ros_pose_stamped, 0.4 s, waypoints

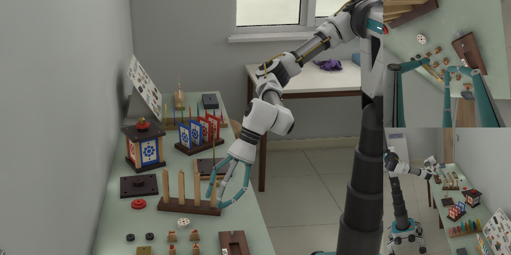R 589 290 140, 43 25 -87, -50 86 0, 35, tips 0 -58 199, 6 3 199, -6 3 200. Base. Camera 708 1389 872, -4 -92 -40, -100 5 -3
pose: {position: {x: 0.5886, y: 0.2900, z: 0.1401}, orientation: {x: -0.252, y: 0.933, z: 0.068, w: 0.248}}
gripper: {position: 0.0348}
thumb: {thumb_x: 0.0000, thumb_y: -0.0577, thumb_z: 0.1994}
index: {index_x: 0.0062, index_y: 0.0031, index_z: 0.1995}
middle: {middle_x: -0.0059, middle_y: 0.0034, middle_z: 0.1997}
base: {forward: 0.0000, left: 0.0000, turn_left: 0.000}

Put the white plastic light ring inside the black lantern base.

pose: {position: {x: 0.6200, y: 0.2775, z: 0.1006}, orientation: {x: -0.195, y: 0.941, z: 0.056, w: 0.270}}
gripper: {position: 0.0350}
thumb: {thumb_x: 0.0000, thumb_y: -0.0579, thumb_z: 0.1994}
index: {index_x: 0.0058, index_y: 0.0028, index_z: 0.1993}
middle: {middle_x: -0.0059, middle_y: 0.0034, middle_z: 0.1995}
base: {forward: 0.0000, left: 0.0002, turn_left: 0.000}
